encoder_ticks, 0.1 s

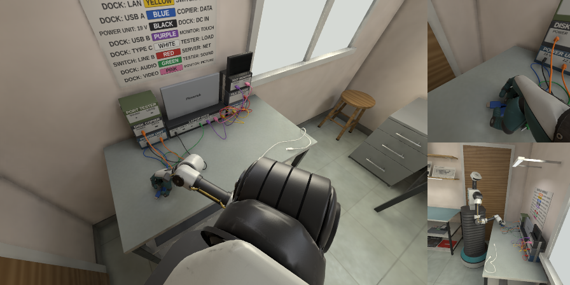R joints -10 17 112 40 -57 16, 405 -201 817, 3 54 -84, 100 -6 0, 13, tips 17 27 106, 17 67 107, 7 43 74, -10 40 66, -21 39 59. Torso joints 396. Base. Head -56 48. Camera 40 -70 1496, 36 -55 -75, -83 -56 1
1929,2245,3325,2499,1394,2234,13,17,27,106,17,67,107,7,43,74,-10,40,66,-21,39,59,396,0,0,2048,1410,2596

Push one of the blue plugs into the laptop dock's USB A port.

1931,2221,3301,2493,1406,2205,13,17,26,107,17,67,107,7,43,73,-10,40,66,-22,40,59,396,0,0,2048,1411,2596
